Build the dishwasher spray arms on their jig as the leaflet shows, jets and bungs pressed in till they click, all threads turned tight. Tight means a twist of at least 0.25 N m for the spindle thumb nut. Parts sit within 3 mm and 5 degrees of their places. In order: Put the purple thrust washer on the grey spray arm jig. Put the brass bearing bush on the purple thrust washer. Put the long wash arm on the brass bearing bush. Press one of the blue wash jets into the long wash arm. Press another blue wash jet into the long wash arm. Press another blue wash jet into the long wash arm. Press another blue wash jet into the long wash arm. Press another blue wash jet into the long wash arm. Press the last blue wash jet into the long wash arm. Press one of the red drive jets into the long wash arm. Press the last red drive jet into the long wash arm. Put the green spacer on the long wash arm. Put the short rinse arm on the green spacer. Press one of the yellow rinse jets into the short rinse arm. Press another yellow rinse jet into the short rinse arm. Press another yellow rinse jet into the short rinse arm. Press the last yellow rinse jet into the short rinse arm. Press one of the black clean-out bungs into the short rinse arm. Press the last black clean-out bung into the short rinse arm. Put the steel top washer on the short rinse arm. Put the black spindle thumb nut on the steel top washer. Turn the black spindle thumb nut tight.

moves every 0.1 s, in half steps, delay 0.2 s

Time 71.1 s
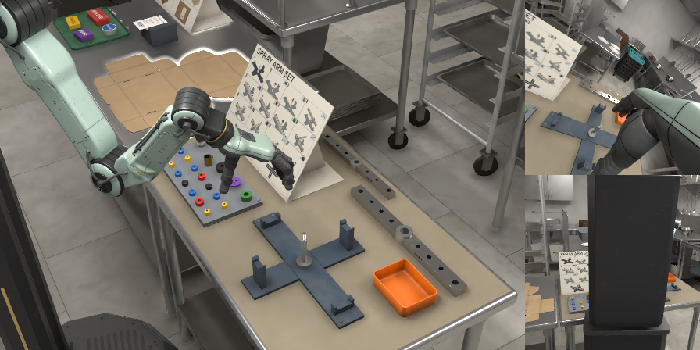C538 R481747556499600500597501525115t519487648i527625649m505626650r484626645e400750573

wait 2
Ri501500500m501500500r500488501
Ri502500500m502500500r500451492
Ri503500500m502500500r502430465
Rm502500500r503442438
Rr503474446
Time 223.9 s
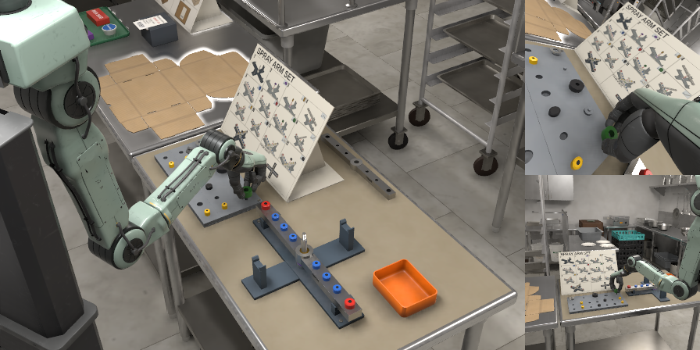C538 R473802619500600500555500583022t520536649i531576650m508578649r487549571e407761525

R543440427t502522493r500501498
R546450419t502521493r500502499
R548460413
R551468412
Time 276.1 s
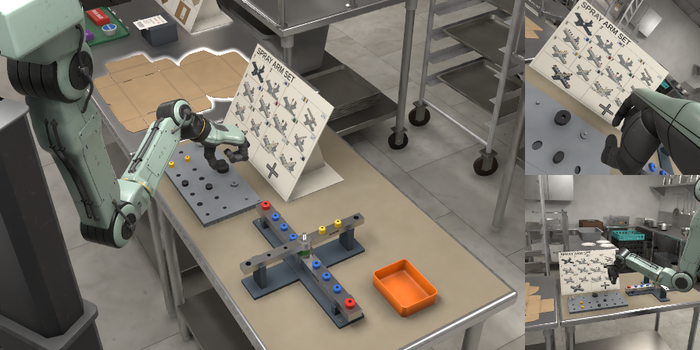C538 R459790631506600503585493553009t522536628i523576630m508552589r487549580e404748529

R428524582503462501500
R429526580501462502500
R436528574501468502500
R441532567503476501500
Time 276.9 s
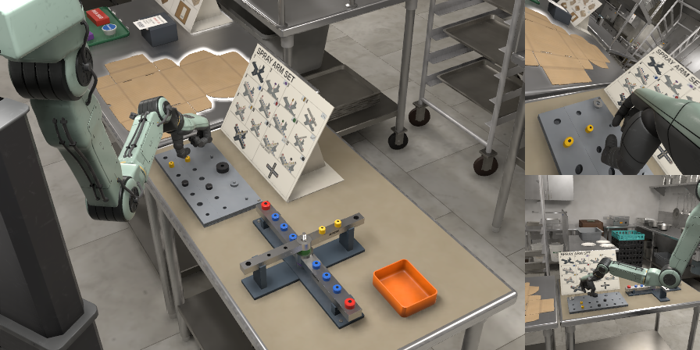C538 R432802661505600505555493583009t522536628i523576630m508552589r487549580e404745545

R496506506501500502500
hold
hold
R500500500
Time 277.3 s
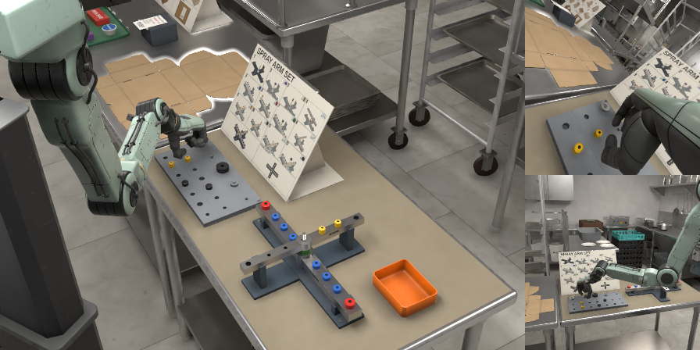C538 R430803663504600506555493583009t522536628i523576630m508552589r487549580e403745546

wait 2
R497508508
R494518516
R494526516
R494528511
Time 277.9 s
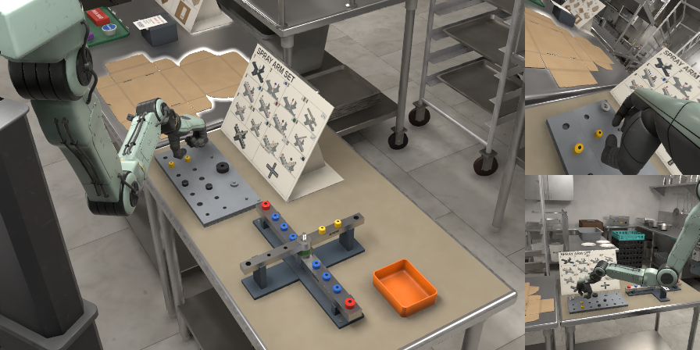C538 R429805664504600506555493583009t522536628i523576630m508552589r487549580e404744548

R496530506
R498530501
R499526498
R500518500t500501500i500499500
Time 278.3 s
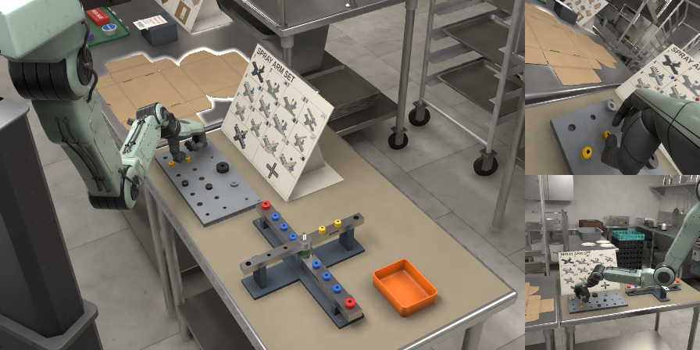C538 R429811666504600505555493583009t522536628i523576630m508552589r487549580e404743551

R501510502t500504500i500495500
hold
Ri501495500
Rt500497500i500499500
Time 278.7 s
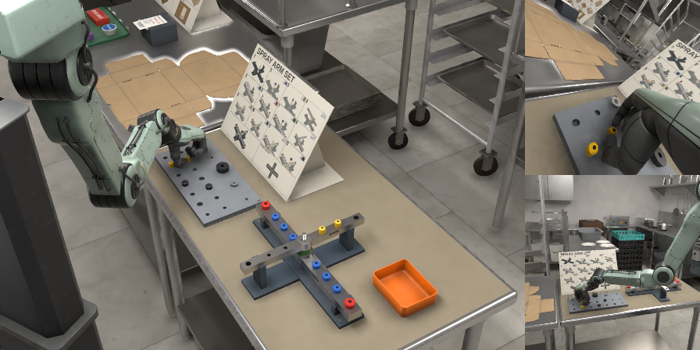C538 R429815666504600506555493583005t522539628i524574630m508552589r487549580e404743551

Rt501502498i501496498m500500499r500500499
Rt501509496i501491495m500500496r500500496
Rt501513494i502488493
R499490498m500500496r500500496
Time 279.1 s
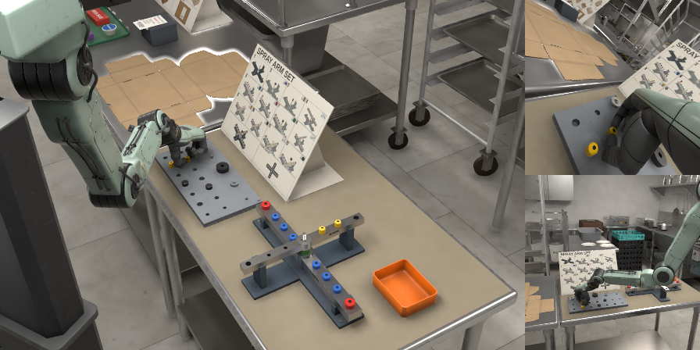C538 R429815666504600506555493583003t522539628i524571630m508552589r487549579e404743551

R502476495t502513495i503487494m500500496r500500497
R512458479m500500496r500500497
R523448460i502487494m500500496r500500497
R535450439t502513494m500500496r500501497
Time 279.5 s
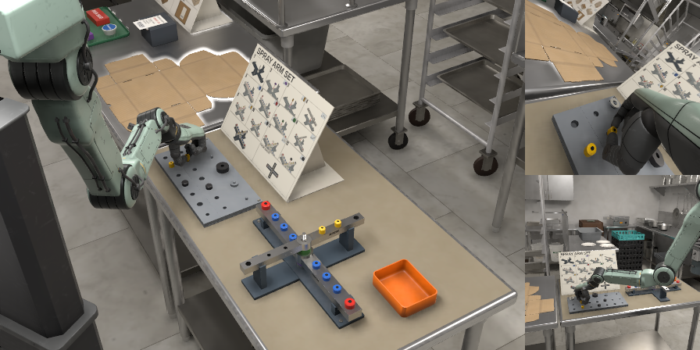C538 R429811665504600506555493583002t522540628i526570630m508552583r487549574e404744548

R548456422
R550464414m500501497r500501497
R552472414
R553476411
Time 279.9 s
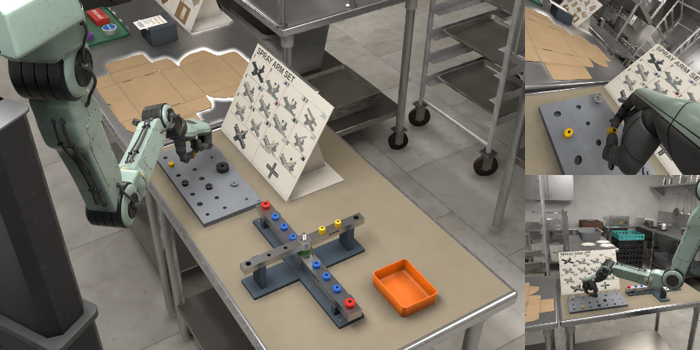C538 R438800651504600506555492583002t522540628i524569630m508552578r487550571e404748534

R553478411m500501499r500501498
R555482410
R555484410
R552486409
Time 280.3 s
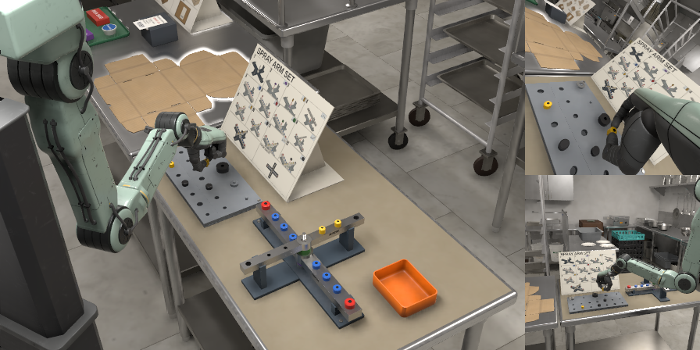C538 R449795632504600507555493583002t522540628i524569630m508554576r487551568e401749520

R552486409
R554488408
R554490408
R555492410
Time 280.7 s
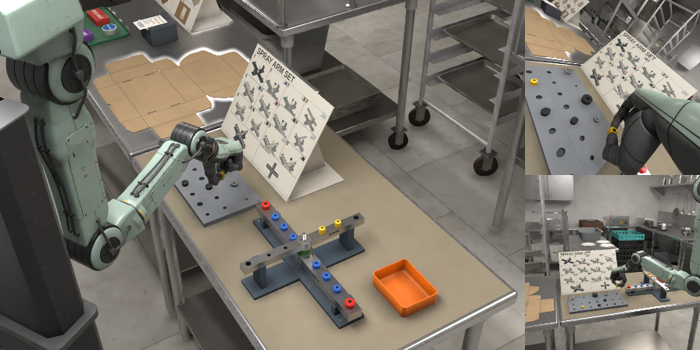C538 R461791612503600507555493583002t522540628i524569630m508554576r487551567e395749511

R555494410
R554494408
R554494408
R555496410
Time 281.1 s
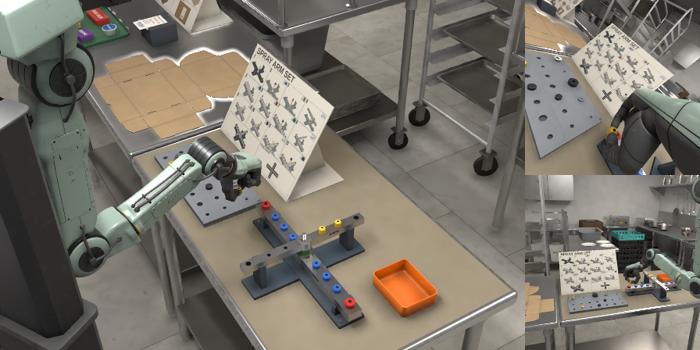C538 R473789592503600507555492583002t522540628i524569630m508554576r487551567e390749509

R557498409
R556500407
R555502410
R551504416
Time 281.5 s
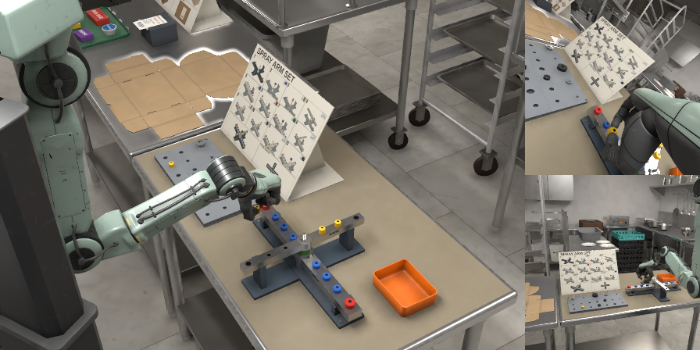C538 R485788572504600507555492583002t522540628i524569630m508554576r487551567e391749513

R546504423
R537506438
R530506451
R520504468
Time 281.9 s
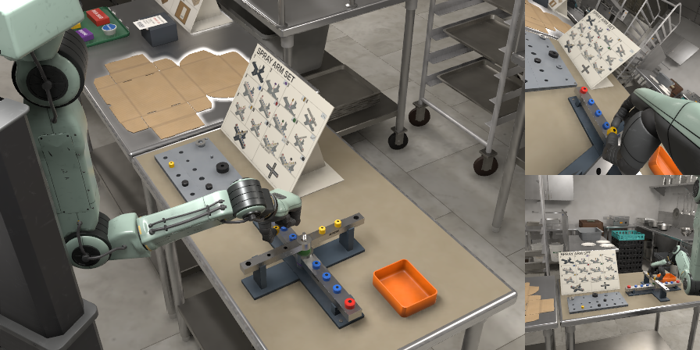C538 R496789554504600507555492583002t522540628i524569630m508554576r487551567e397749516

R511504481
R505502491
R501500497497500499500
hold
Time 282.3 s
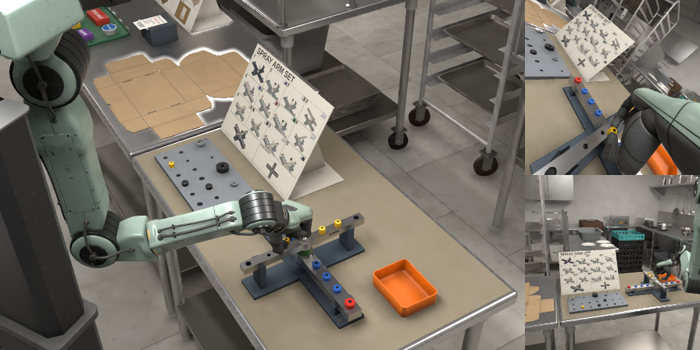C538 R500790548504600507555492583002t522540628i524569630m508554576r487551567e400749516

hold
hold
R497504508
R496508515
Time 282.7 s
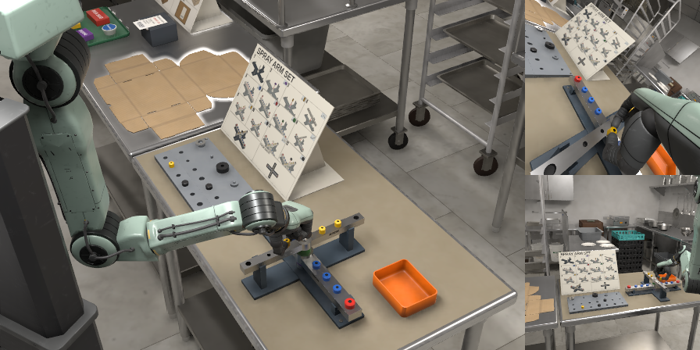C538 R500790548504600506555493583002t522540628i524569630m508554576r487551567e400749516

R496510515
R496512511
R498512505
R499510503
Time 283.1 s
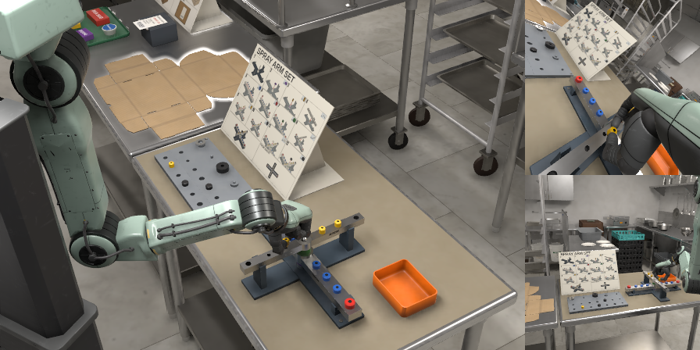C538 R499792551504600506555493583002t522540628i524569630m508554576r487551567e399749516

R500508500
R500508500
R500508500
R500510500
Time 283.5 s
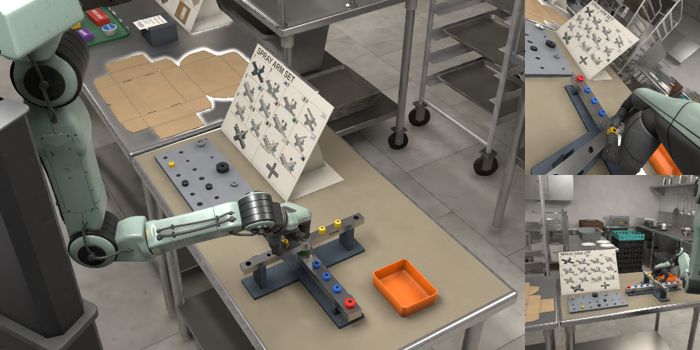C538 R499794551504600506555493583002t522540628i524569630m508554576r487551567e399749516

hold
hold
hold
R500510500t503517492i503484491r500501500
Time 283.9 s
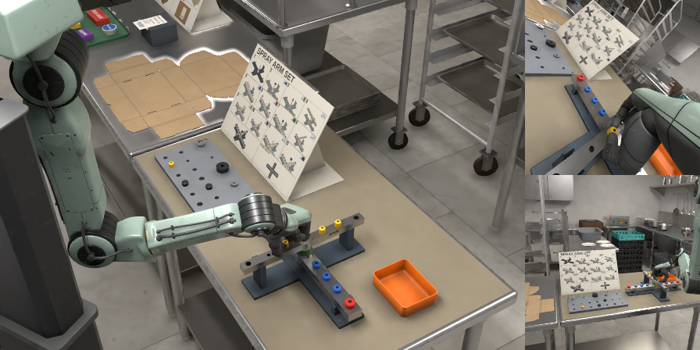C538 R499794551504600506555493583003t522540628i524569630m508554576r487551567e399749516

R500514500t503518491
R498518501i502483490
R496520502
R498522501
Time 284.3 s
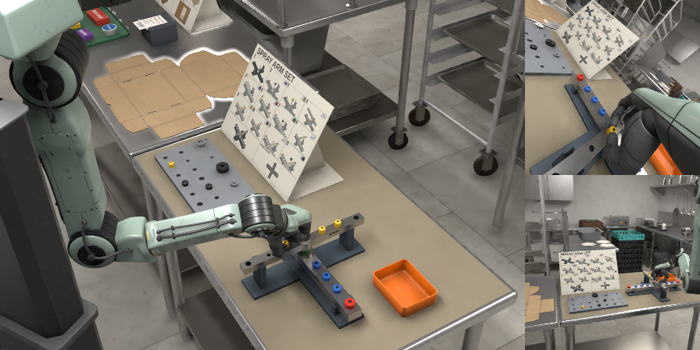C538 R499795551504600506555493583002t521541627i530569630m508554576r487552567e399749516

R500518500
R500518500
hold
hold
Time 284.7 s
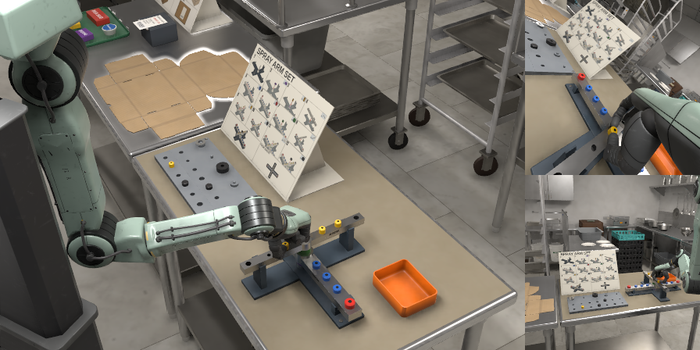C538 R499796551505600506555492583002t521540627i526570630m508554576r487552567e399749516

R500512500
R500508500t503514494i501487493
R500504500t501505498i500495498
R500502500t500499500i501500500
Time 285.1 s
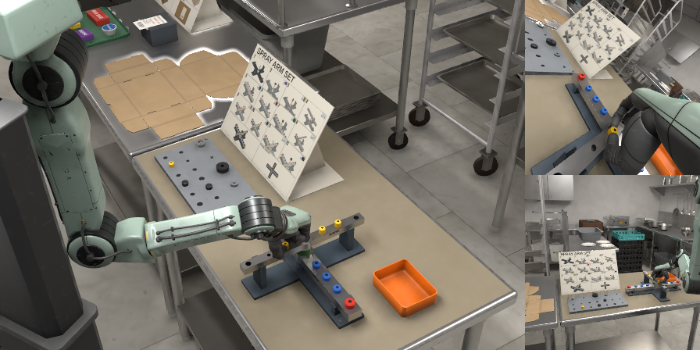C538 R499796551504600506555493583003t520540627i526569630m508554576r487552567e399749516

R500500500i500501500
R500498500t500499500i500501500
R499488503t500499500i500501500
R497478508t500497501i500503500
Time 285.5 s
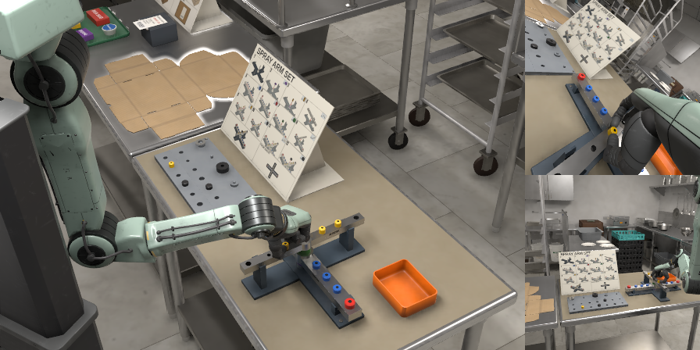C538 R499796551504600506555493583005t520539627i525571630m508554576r487552567e399749516

R488476535t500497500
R475480565t501498500i499504500m500499505r500498504
R466484587t502500500i499503500m500500507r500497507
R459488597t502501501i499502500m500500507r500497509
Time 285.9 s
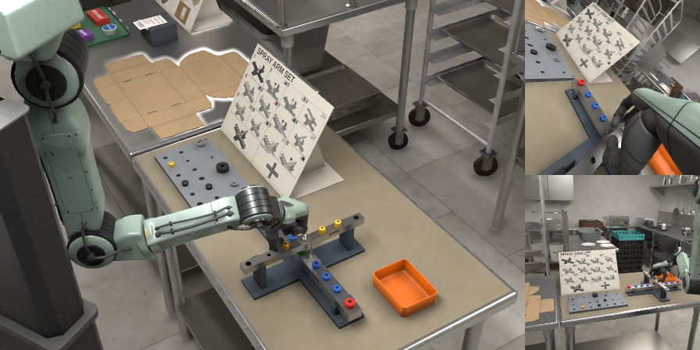C538 R496791559504600505555493583009t520536627i525574630m508554577r487551568e397749515

R453494597i499501500m500500507r500499507
R450496596m500499506r500500505
R448498595r500500503
R445500594m500499502
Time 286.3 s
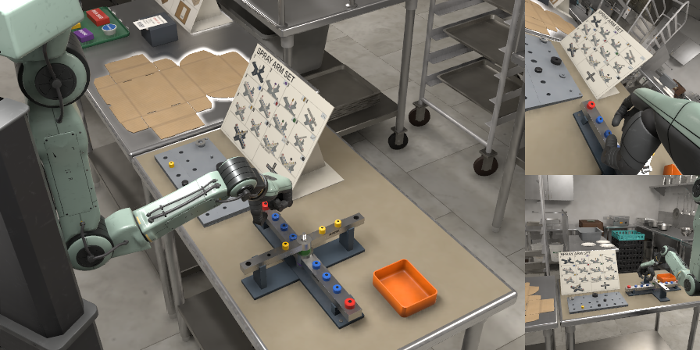C538 R484789583504600504555494583009t522537628i524576630m508553588r487549578e394749513

R442502593
R439504591m500500501
R438504589
R437506587
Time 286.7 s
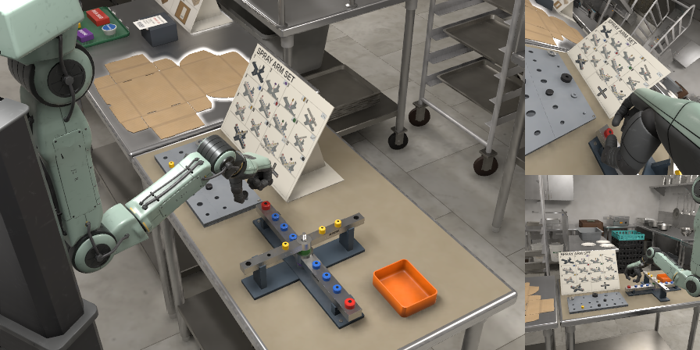C538 R473790600504600504555494583009t522537628i524576630m508552589r487548579e396749512

R433508587503500501500
R430510586
R430510582
R428512578
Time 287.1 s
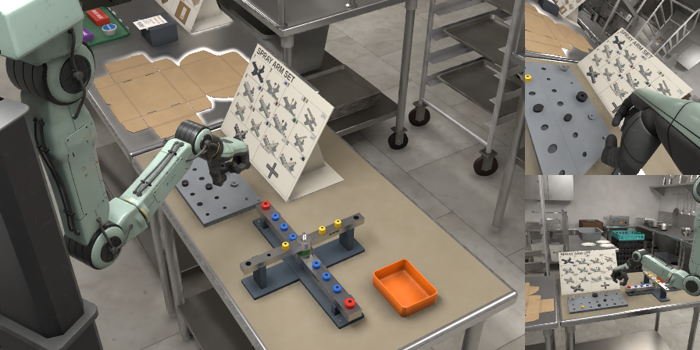C538 R458791619504600505555494583009t522537628i524576630m508552589r487548579e399749516

R424514578
R423516576
R424518573
R423522572
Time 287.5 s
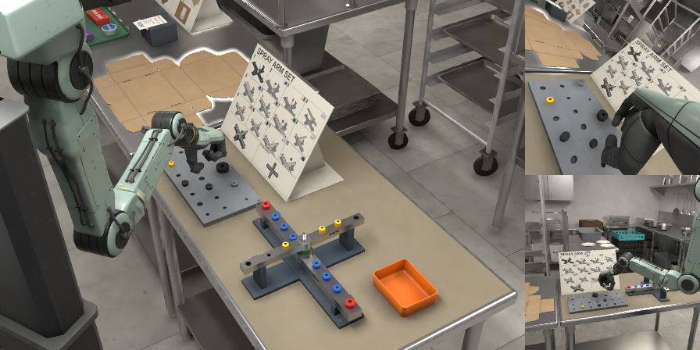C538 R439795638505600505556493583009t522537628i524576630m508552589r487548579e402749524

R427524565
R433524556
R446522545
R460520537503498501500
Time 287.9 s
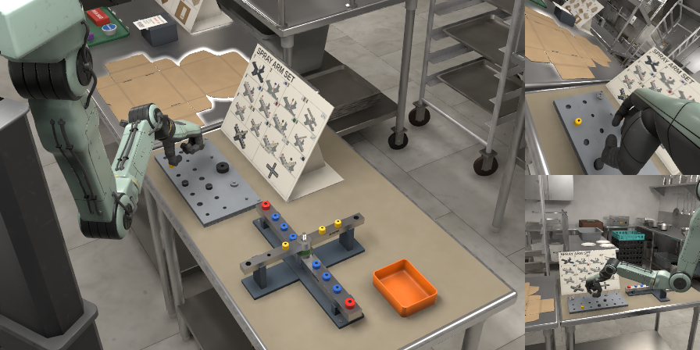C538 R425800651505600505556493583009t522537628i524576630m508552589r487548579e401748534

R476516524
R486512513
R494506505501500502500
hold
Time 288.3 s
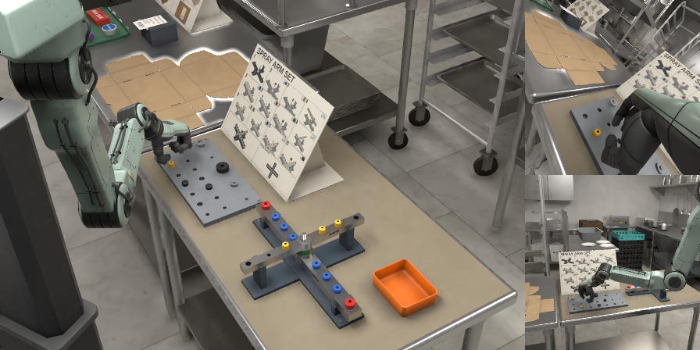C538 R419803657504600506555493583009t522537628i524576630m508552589r487548579e400747539

hold
hold
hold
R497508508
R496518515
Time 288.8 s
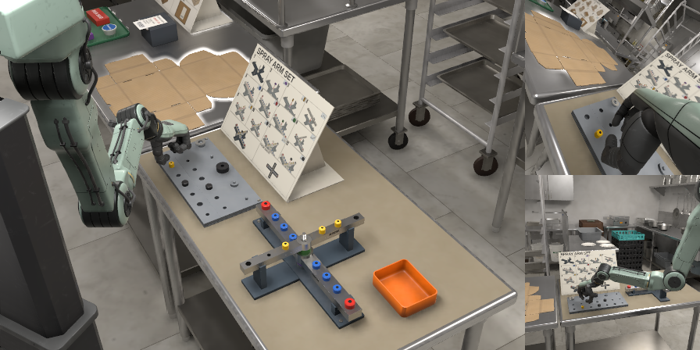C538 R418804657504600506555493583009t522537628i524576630m508552589r487548579e400747540

R494524516
R496528511
R498530505
R499530503
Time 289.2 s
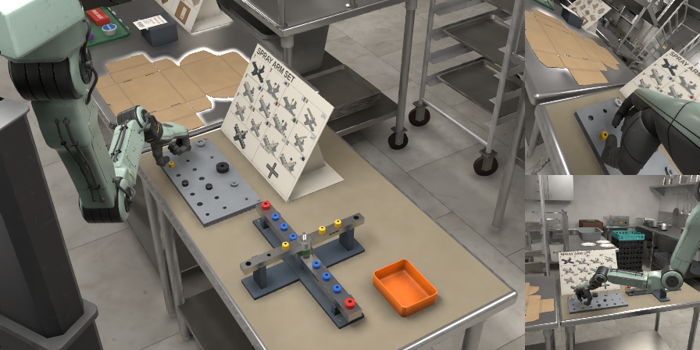C538 R417809660504600506555493583009t522537628i524576630m508552589r487548579e400746543

R500524500
R499518498t500501500i500499500
R500510500t500504500i500496500
hold
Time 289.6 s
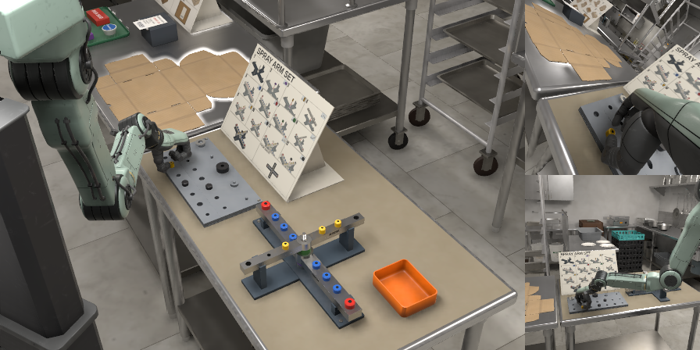C538 R417814660504600506555493583009t522537628i524576630m508552589r487548579e400745544

R502500499i500496500
Ri500496500
Rt500499499i500498499
Rt501505497i501494497m500500497r500500497
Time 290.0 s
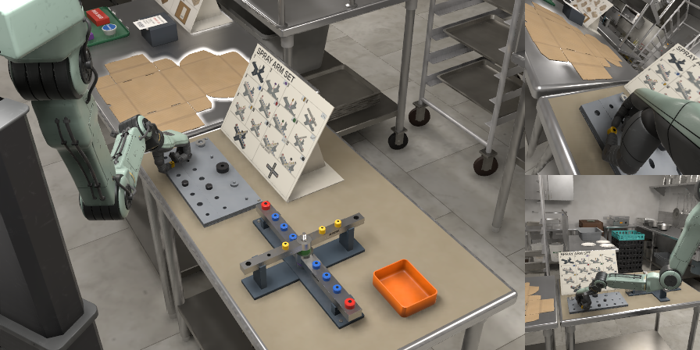C538 R417815660504600506555493583004t522540629i524572630m508552589r487548579e400745544

Rt502511494i502490494m500499496r500500496
R500488500t502512494i502489494
R503474496t501514494i502488494m500500496r500500497
R521460484i502488495m500500496r500500497
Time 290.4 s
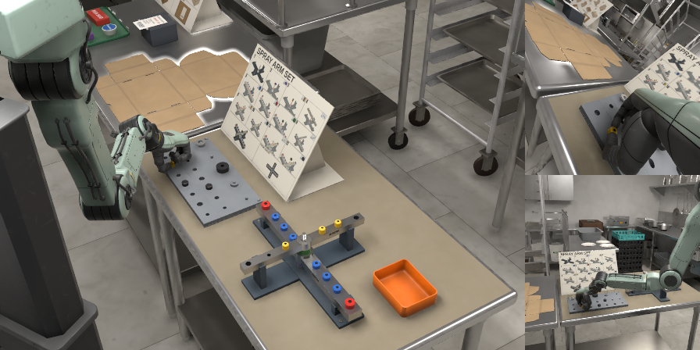C538 R417814660504600506555493583002t522540627i524570629m508552586r487548576e400745544

R541450470m500500496r500500497
R558450453t502513494m500500496r500501497
R571458440m500500496r500501497
R577466433
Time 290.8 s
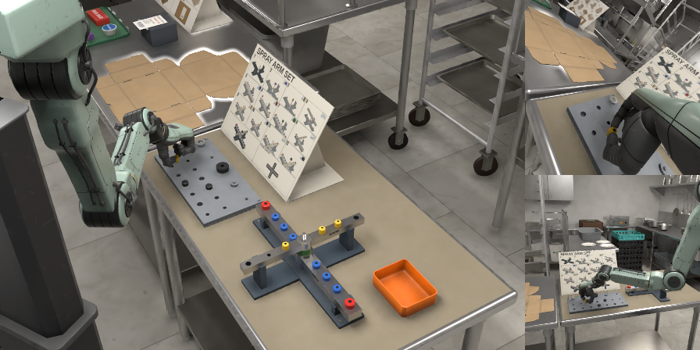C538 R425804654504600506555493583001t521541628i524570630m508552581r487549572e402747537

R575472429500498500500m500501497r500501497
R573476426
R573478424
R569482421497500499500m500501499r499502499
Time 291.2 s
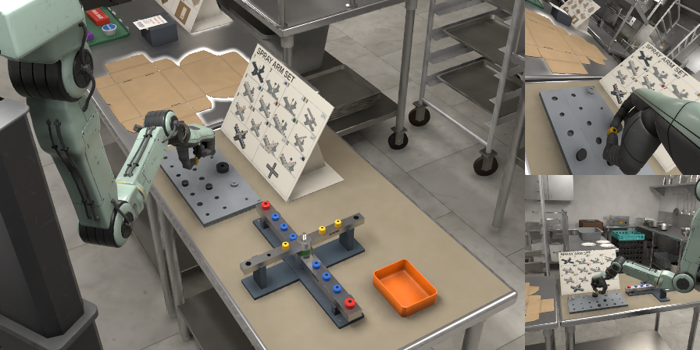C538 R444796636503600507554493584002t522541628i524570630m508553577r487550568e402749525

R567484418
R565486417499498498500
R561486414
R559488410
